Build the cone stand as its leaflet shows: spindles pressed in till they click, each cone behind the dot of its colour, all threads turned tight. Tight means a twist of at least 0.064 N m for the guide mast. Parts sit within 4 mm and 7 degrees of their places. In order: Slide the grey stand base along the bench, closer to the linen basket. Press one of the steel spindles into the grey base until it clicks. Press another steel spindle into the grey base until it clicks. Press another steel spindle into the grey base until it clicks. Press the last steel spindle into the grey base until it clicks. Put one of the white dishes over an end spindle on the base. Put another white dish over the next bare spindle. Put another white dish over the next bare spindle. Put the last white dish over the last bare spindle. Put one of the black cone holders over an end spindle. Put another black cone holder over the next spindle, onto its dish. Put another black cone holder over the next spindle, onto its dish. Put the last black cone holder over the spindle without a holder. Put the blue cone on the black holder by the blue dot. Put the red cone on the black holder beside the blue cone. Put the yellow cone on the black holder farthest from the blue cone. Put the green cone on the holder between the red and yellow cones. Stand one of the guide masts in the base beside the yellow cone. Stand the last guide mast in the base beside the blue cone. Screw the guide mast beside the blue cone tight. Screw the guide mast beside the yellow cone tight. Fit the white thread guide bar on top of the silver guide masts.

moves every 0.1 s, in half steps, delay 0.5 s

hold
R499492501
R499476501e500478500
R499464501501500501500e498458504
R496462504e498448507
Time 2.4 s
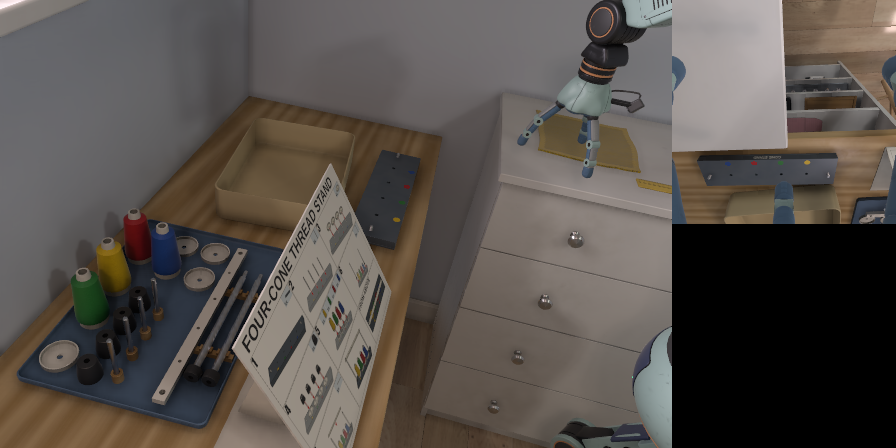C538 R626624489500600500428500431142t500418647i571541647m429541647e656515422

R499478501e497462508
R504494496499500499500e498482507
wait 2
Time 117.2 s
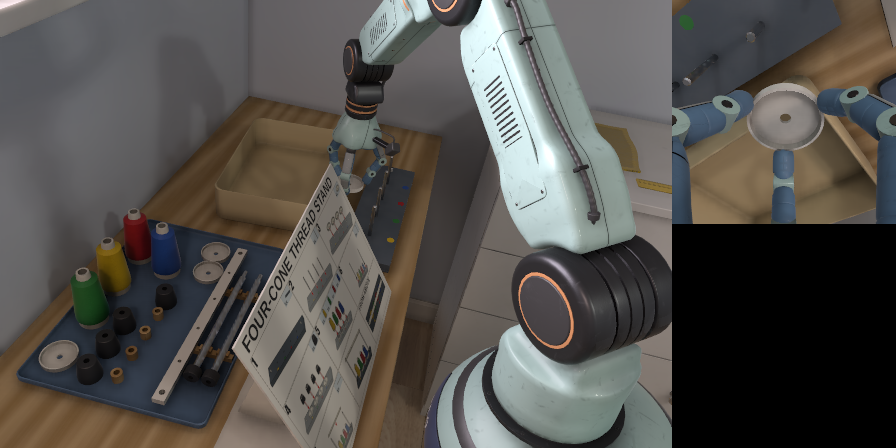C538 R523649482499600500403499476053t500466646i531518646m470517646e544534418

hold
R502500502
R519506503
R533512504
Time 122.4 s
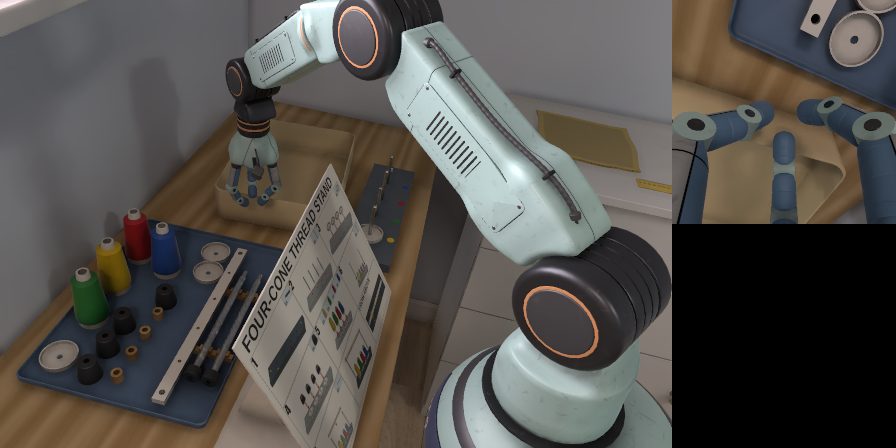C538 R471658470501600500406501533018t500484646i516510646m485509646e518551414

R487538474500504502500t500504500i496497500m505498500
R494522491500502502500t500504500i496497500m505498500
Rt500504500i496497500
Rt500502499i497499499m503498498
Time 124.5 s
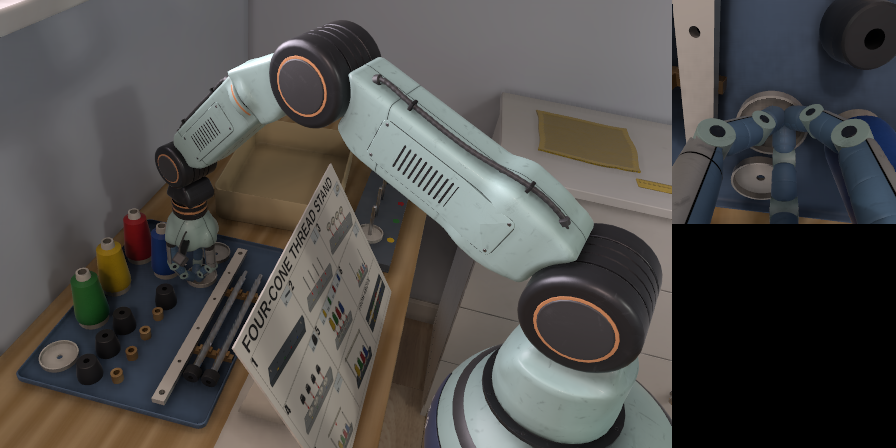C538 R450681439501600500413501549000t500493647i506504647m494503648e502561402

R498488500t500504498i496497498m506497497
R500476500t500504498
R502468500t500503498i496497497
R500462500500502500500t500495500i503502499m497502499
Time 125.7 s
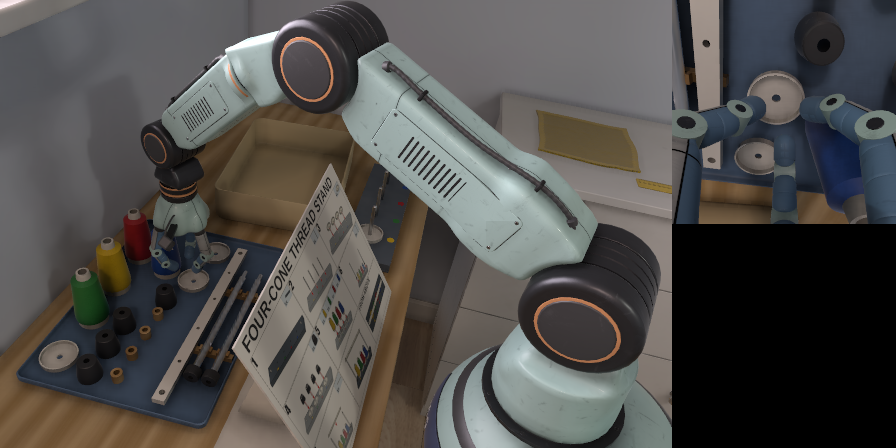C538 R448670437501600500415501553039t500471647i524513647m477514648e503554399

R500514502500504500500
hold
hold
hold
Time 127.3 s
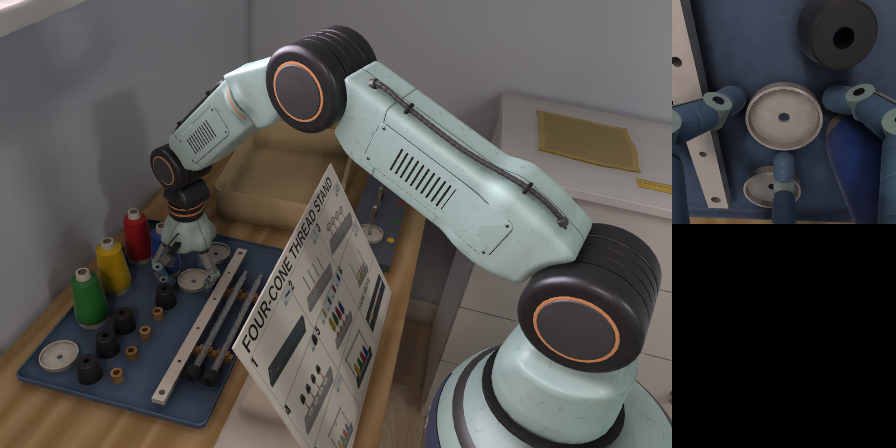C538 R449682438502600499423502564064t500460647i534520646m465520646e502562402

Rt500505500i496498500m504498500
Rt500505500i496498500m504498500
Rt500505500m504498500
Rt500501500i499500500m501500500
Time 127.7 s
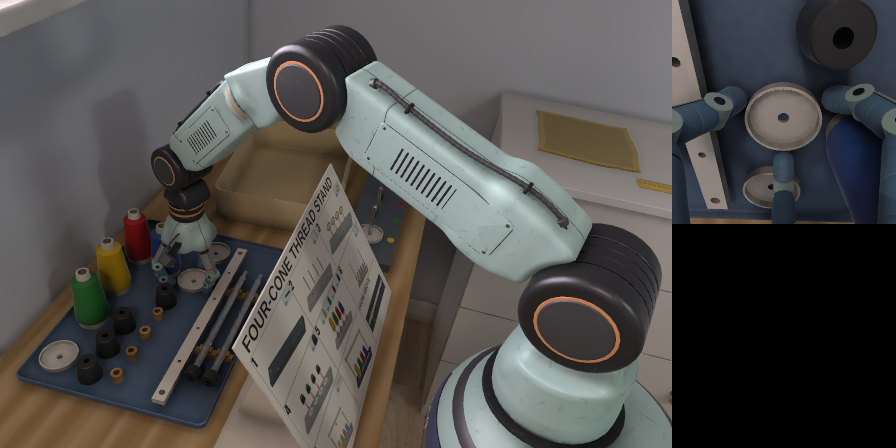C538 R449682438501600499423502564062t500462647i534519646m466520646e502562402

Rt500503499i494497499m505497499
Rt500507497i489494497m510494497
Rt500509497i486493496m512493496
hold
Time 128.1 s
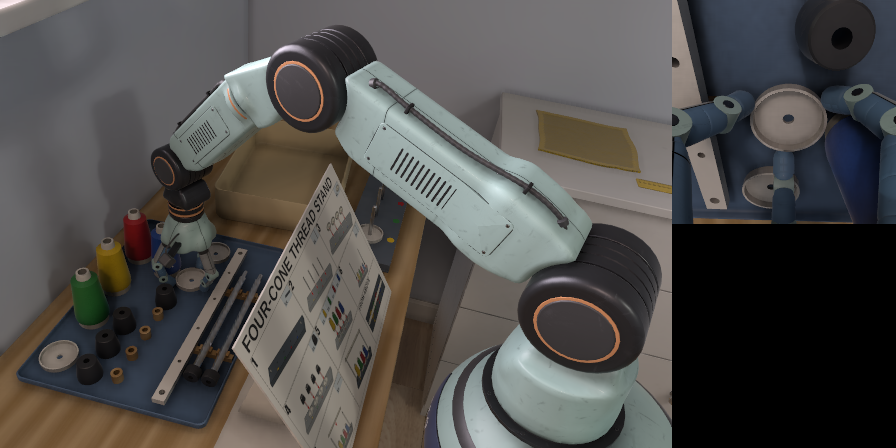C538 R449682438501600499423502564055t500468647i534519647m468518647e502562402

Rt500507498
Ri488494497
Rm511494497
hold
R502498500
R502482500
R500458500
R500430500
R500410502
R509410515500502498500
R522422531500506498500
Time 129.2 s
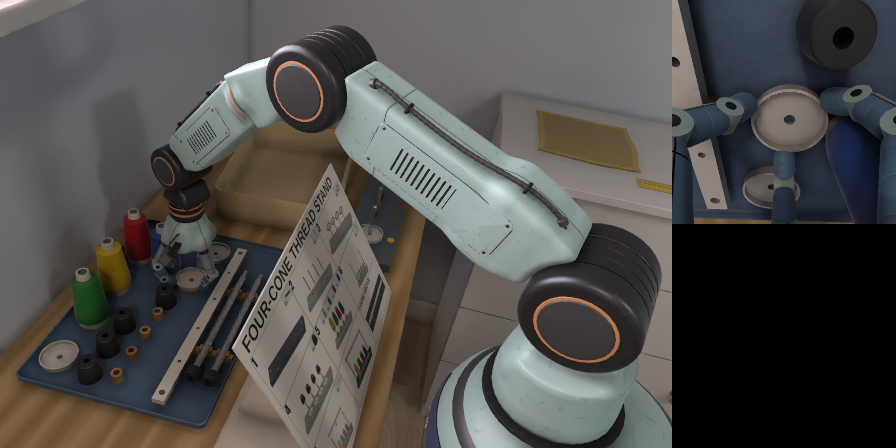C538 R450682438502600499423502564052t500470646i533519646m470518646e502562402

R542440555500510500500
R558454575500512500500
R568466583500514498500
R572476583500514498500
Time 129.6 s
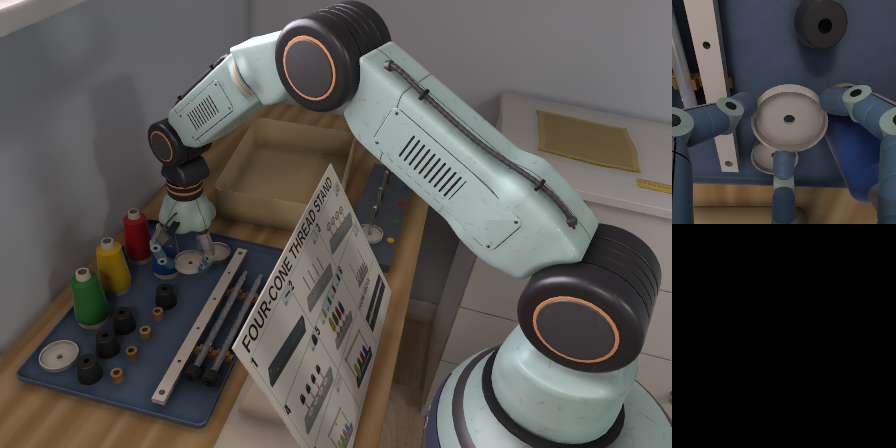C538 R450668438502600499423502564052t500469646i532519646m470517646e505553400

R577486580500514500500
R581490577500514500500
R584490574500514500500
R588490572500514500500
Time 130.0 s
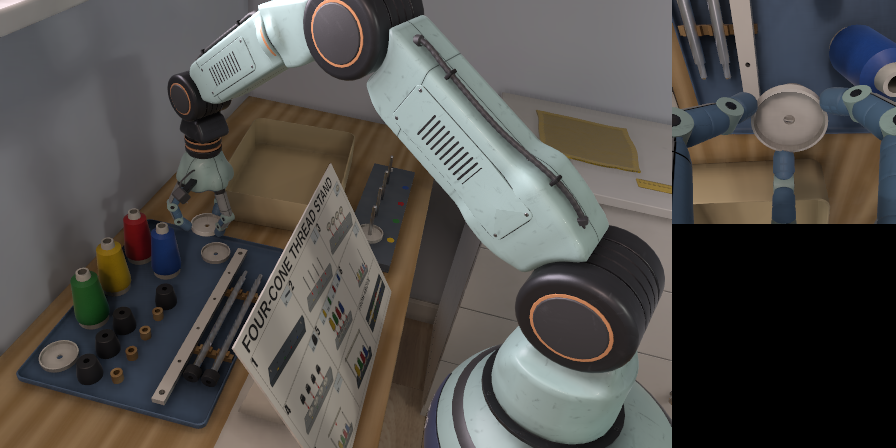C538 R458654450502600499428502569052t500469646i532519646m470517646e513545403

R591490567500514500500
R592492563502514498500
R598492558502514498500
R601490551500514500500
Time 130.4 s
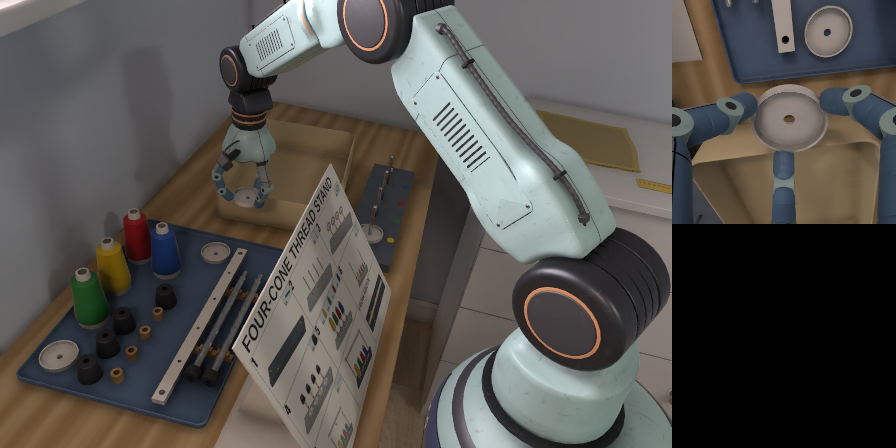C538 R475650467502600498436503577052t500469646i532519646m470517646e521543411

R602490547500514500500
R603490543500514498500
R606492536500514498500
R607492532502516500500
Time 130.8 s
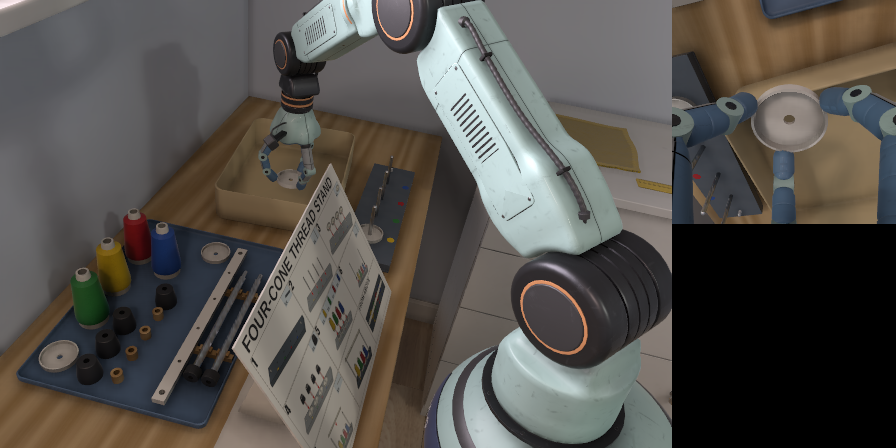C538 R494648482501600498444503583052t500469646i532519646m470517646e531543419

R600498525502516500500
R586504517500514498500
R561516512500508498500
R536524506500504498500
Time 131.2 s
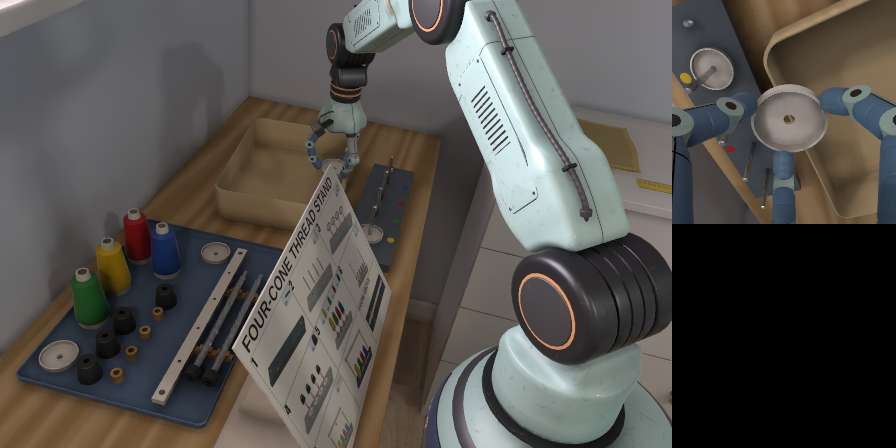C538 R517646493501600497454503589052t500469646i532519646m470517646e542541424

R514518501m512495497
hold
hold
hold
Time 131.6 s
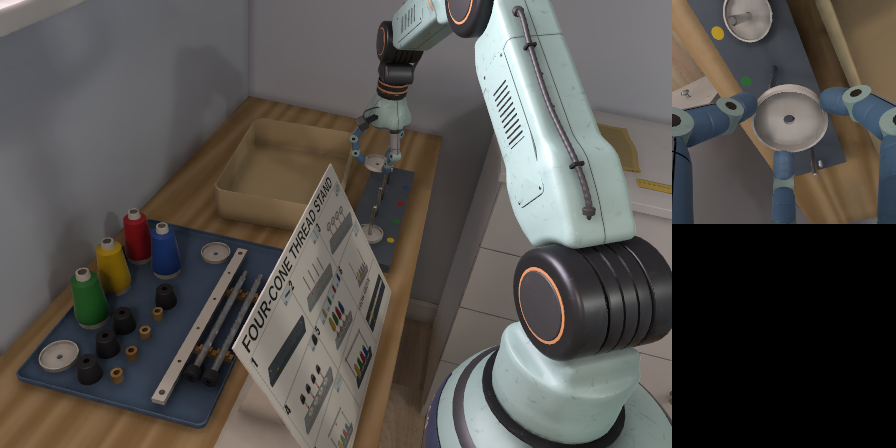C538 R538646499500600498464502593052t500469646i532519646m470517646e553539427

R488512490
R480524479498500500500
R482532481
R490536490498500498500
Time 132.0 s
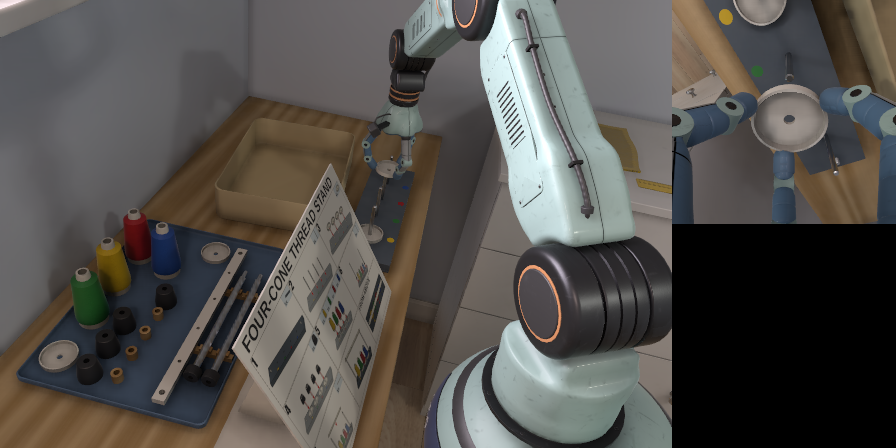C538 R543649500501600497466503594052t500470646i533519646m470518646e555541428

R497532496
R500522500
R500512500
hold
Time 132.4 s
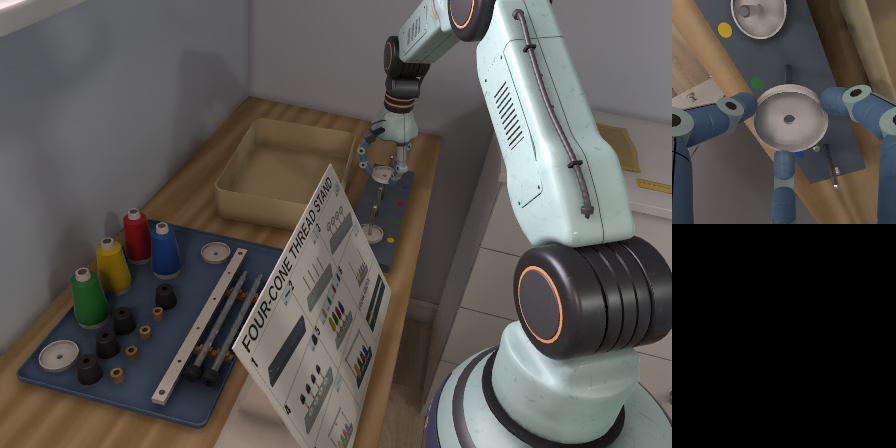C538 R541652497501600497466504594052t500470646i533519646m470518646e554541428

R500500500
hold
R500504500
R500520500
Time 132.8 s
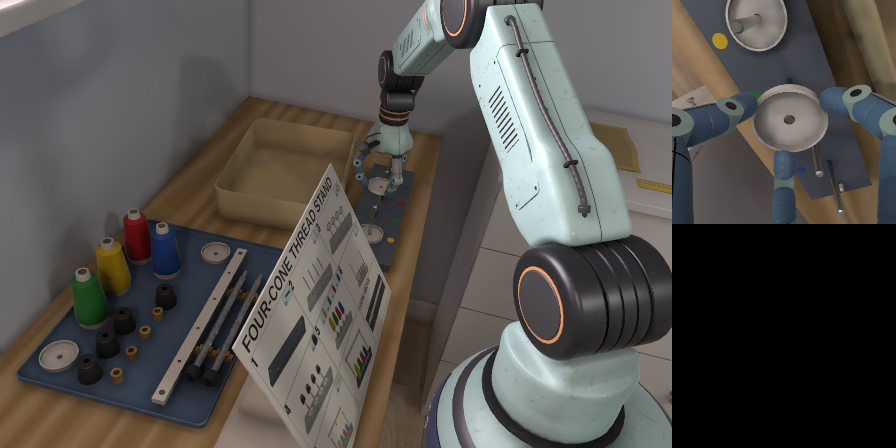C538 R540658496502600496466505594052t500470646i533519646m470518646e552544430

R500538500
R500552500
R500560500
R500552500
R500542498
R500530500
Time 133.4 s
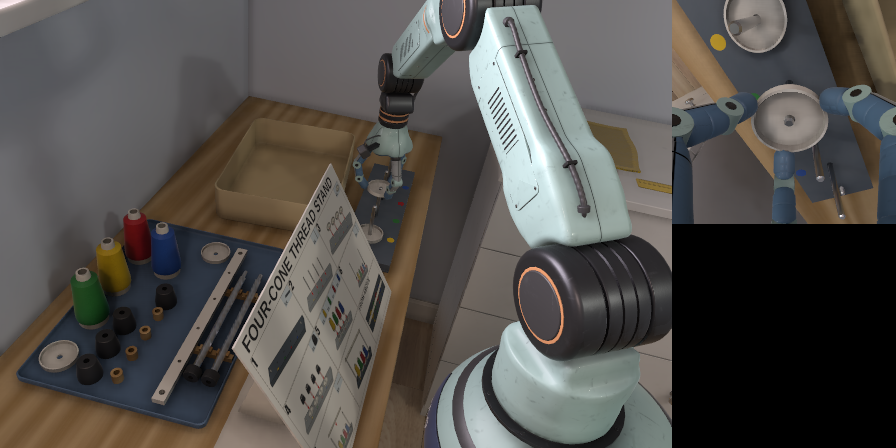C538 R540661496502600496466505594052t500470646i533519646m470518646e552546431

R500522500t500505498i491496498m509496497
R500512500t500502499i497499499m503499499
R500504500t500499500i501501500m499501500
Rt500497500i503502500m497502500
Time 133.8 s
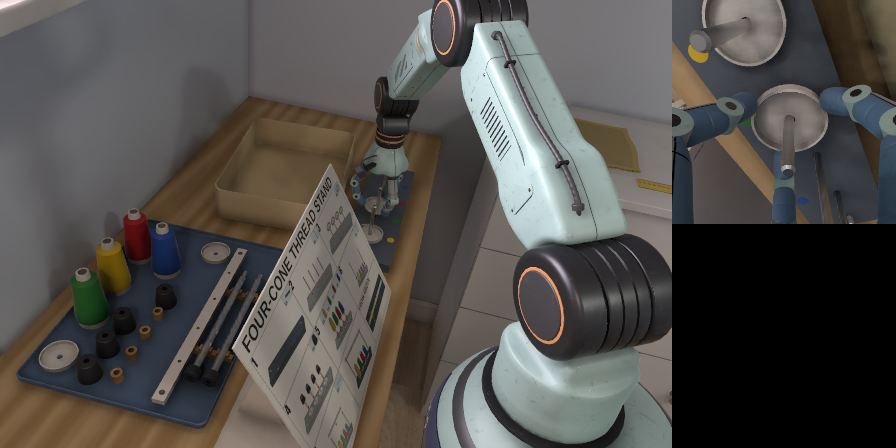C538 R540672496502600495466505594052t500470646i533519646m470518646e551553434

Rt500496500i503502500m497502500
hold
Ri502501500
Ri502501500
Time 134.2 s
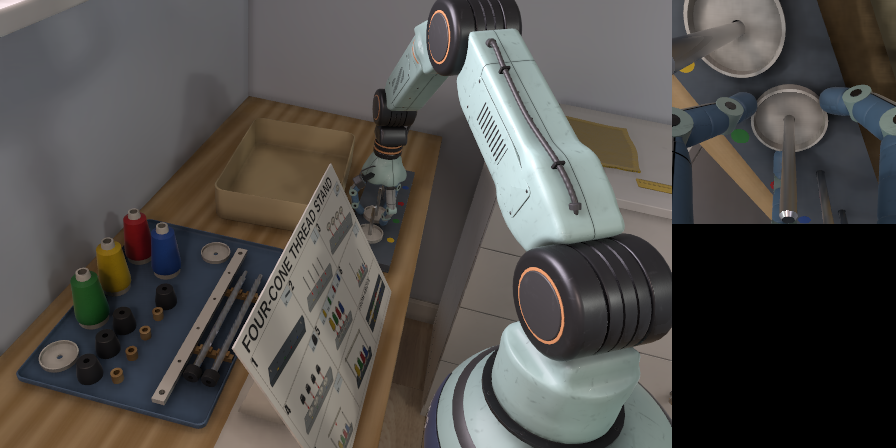C538 R540677496502600496466505594053t500469646i533519646m469518646e551556436

hold
hold
R500480500t500499500i502501500m499501500
R498456500i502501501
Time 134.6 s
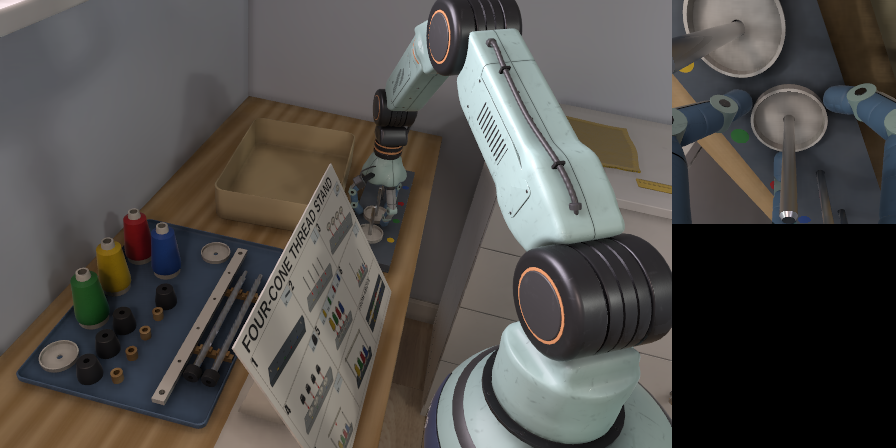C538 R540677496502600496466505594061t500465646i536521646m466520646e551556436

R490432500500494500500t500496500i499499500m500500501
R476418500498484500500i497498500
R447422501498472502500i497498500m500499500
R421438502500464502500
R406456498500458502500
R401470493500452502500
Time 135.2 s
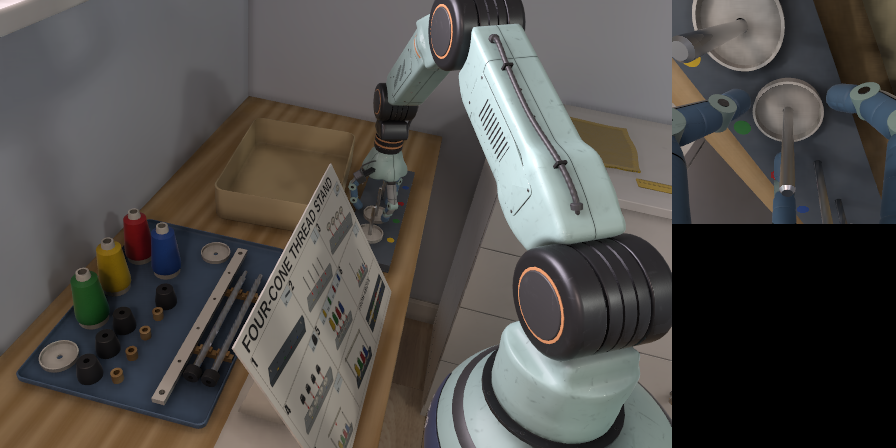C538 R540673496502600496466504594063t500464646i537521646m466520646e551553434

R403482489500450502500
R403488483500450502500
R402494475500448502500
R405498470500448502500
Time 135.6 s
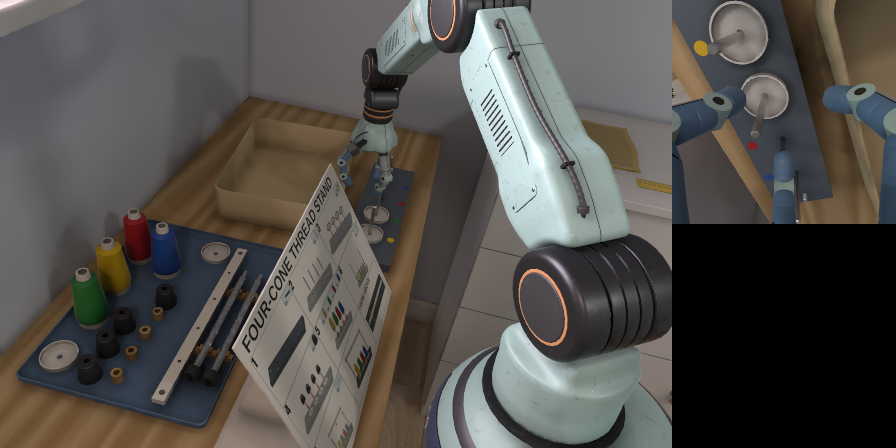C538 R529657496501600496449504586063t500461646i535520646m466520646e547545429

R408502464500448502500
R411506459500448502500
R412508453500448502500
R413510446500448502500
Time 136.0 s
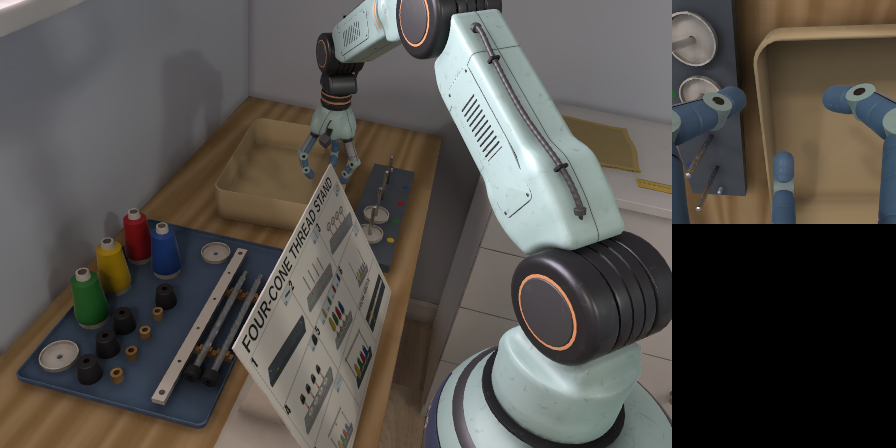C538 R508651493502600497421503561063t500461646i535520646m466520646e537547425

R418516441502450502500
R424524436500450502500
R429534433500452502500
R434542435500456502500
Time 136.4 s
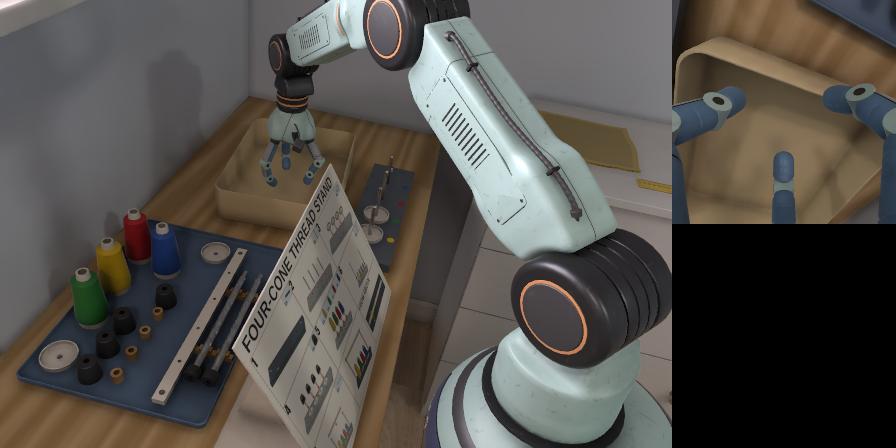C538 R487652486502600498403502525063t500461646i535520646m466520646e527550421

R447554442500464502500
R462562456500472502500
R479556473500482500500
R490542488500490500500
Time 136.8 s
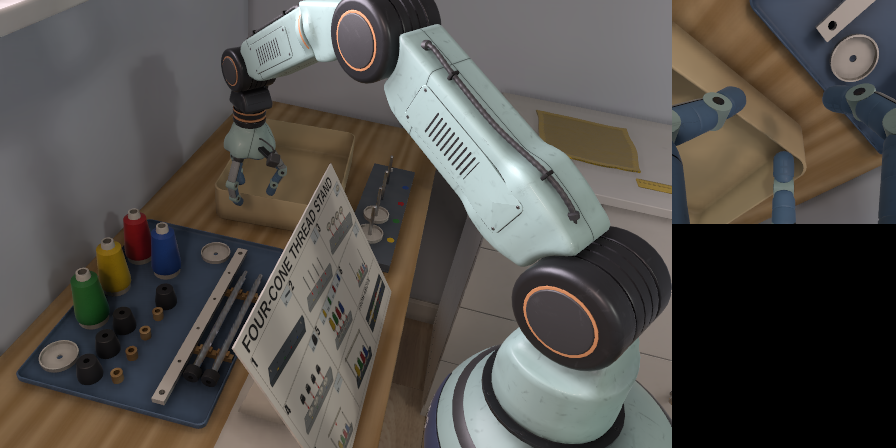C538 R469655473502600499401501486063t500461646i535520646m466520646e518552415

R497524496
R500508500500498500500
hold
R500500500
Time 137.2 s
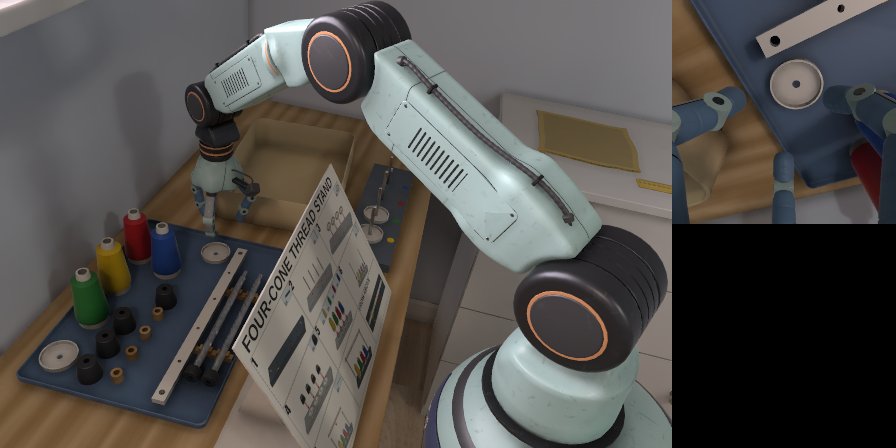C538 R458667460501600500409501459063t500461646i535520646m466520646e510557410

R500502500
R500514500
R500528500
R500534500
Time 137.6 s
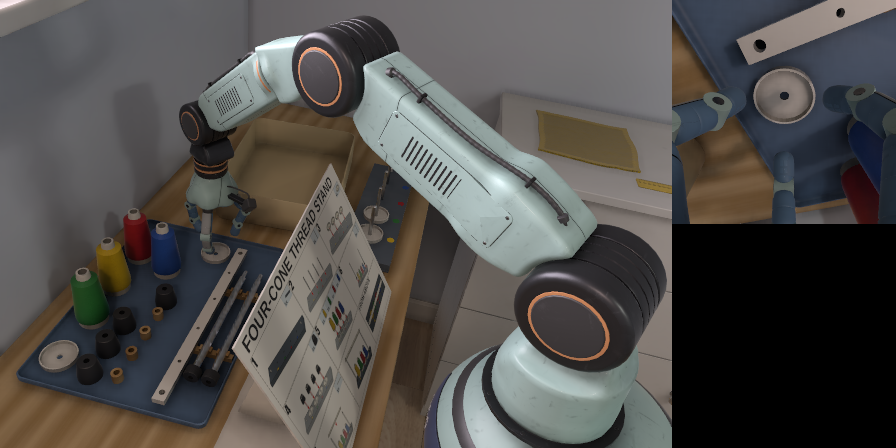C538 R456673459501600500411501454063t500461646i535520646m466520646e509561410

R500534500
R500530500
R500522500
R500512500
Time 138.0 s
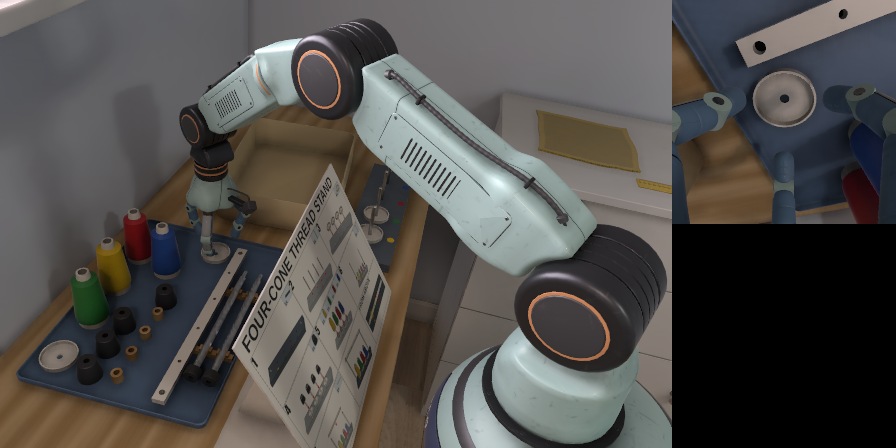C538 R456675459501600500411501454063t500461646i535520646m466520646e508562411

hold
R500502500
Rt500504500i496498500m504498500
hold
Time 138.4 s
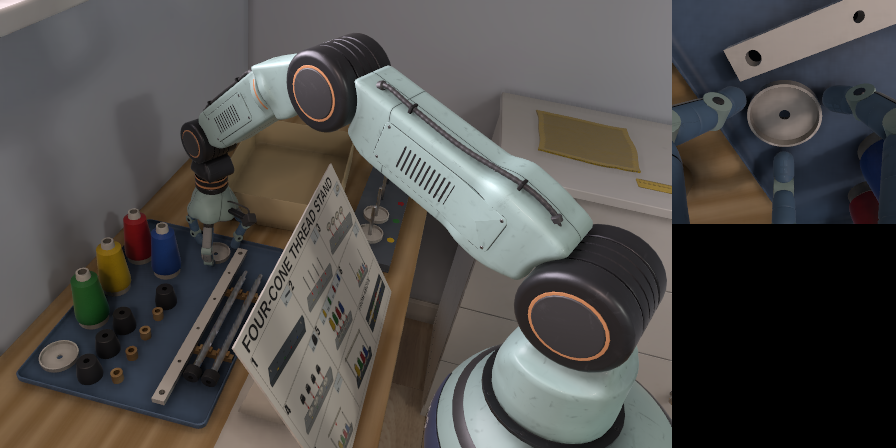C538 R456682459501600500411501454063t500461646i535520646m466520646e507567412

hold
Rt500504500i496498500m504498500
Rt500504500i496498500m504498500
Ri500501500
Rt500501500i497499500m502499500
Rt500503499i493496498m506497498
